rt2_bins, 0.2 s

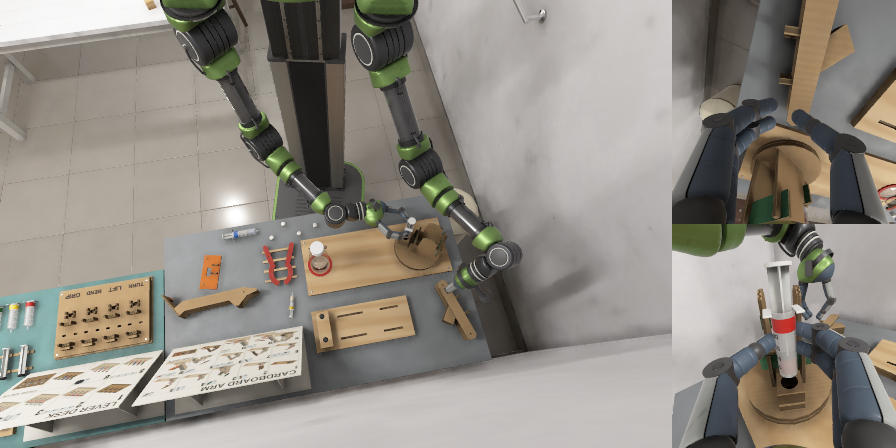R 410 350 939, 42 91 0, 91 -42 0, 17, tips 0 -16 145, 12 18 146, -12 18 146. L 579 516 892, 0 -1 -100, 50 -87 1, 16, tips 0 17 145, 12 -15 146, -12 -16 146. Base. Camera 864 163 2096, -37 -3 -93, -6 100 -1

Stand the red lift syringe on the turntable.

0 128 128 128 128 128 128 251 128 128 128 128 128 128 128 128 128 128 128 128 128 128 128 222 128 128 128 128 128 128 128 128 128 128 128 128
